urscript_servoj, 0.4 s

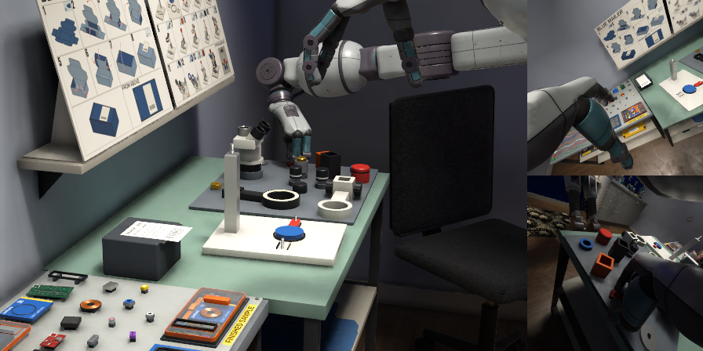R joints 103 30 -77 18 110 -106 -132, 826 -452 7, -3 3 -100, -50 86 4, 6, tips 24 38 133, 27 73 135, 9 54 92. L joints 95 87 -34 123 85 -87 35, 567 445 426, 0 0 -100, -100 0 0, 119, tips 22 14 152, 30 -130 154, 6 -130 154. Torso joints 410. Base. Camera 436 1715 662, 21 -93 -30, -98 -22 1
servoj([1.8041, 0.5192, -1.3483, 0.3087, 1.9168, -1.8427, -2.2984]) # right
rq_move(243) # right
set_thumb([0.024, 0.038, 0.133]) # right
set_index([0.027, 0.073, 0.135]) # right
set_middle([0.009, 0.054, 0.092]) # right
servoj([1.6638, 1.5248, -0.6017, 2.1514, 1.4857, -1.5103, 0.6076]) # left
rq_move(0) # left
set_thumb([0.022, 0.014, 0.152]) # left
set_index([0.030, -0.130, 0.154]) # left
set_middle([0.006, -0.130, 0.154]) # left
set_torso([0.410])
set_base([0.000, 0.000, 0.0000])

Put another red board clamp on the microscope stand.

servoj([1.8057, 0.5110, -1.3498, 0.2916, 1.9147, -1.8451, -2.3069]) # right
rq_move(255) # right
set_thumb([0.025, 0.043, 0.132]) # right
set_index([0.028, 0.069, 0.134]) # right
set_middle([0.009, 0.054, 0.085]) # right
set_base([0.000, 0.000, -0.0003])
